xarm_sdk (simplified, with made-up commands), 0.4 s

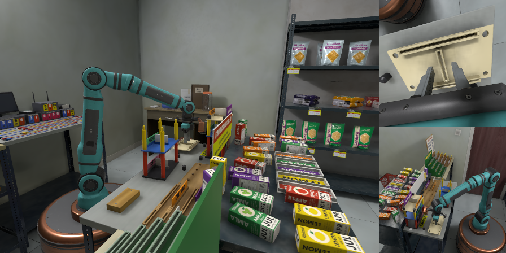R 235 565 47, 0 -1 -100, -56 83 0, 37. Base. Camera 1304 -169 458, -79 56 -24, 57 82 1
arm.set_servo_cartesian([235.5, 564.8, 46.8, -179.8, -0.2, -145.9])
arm.set_gripper_position(286)
base.move(0.0, 0.0, 0.0)

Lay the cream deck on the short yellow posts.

arm.set_servo_cartesian([235.1, 564.1, 34.4, -179.8, -0.2, -146.0])
base.move(0.1, 0.0, 0.0)
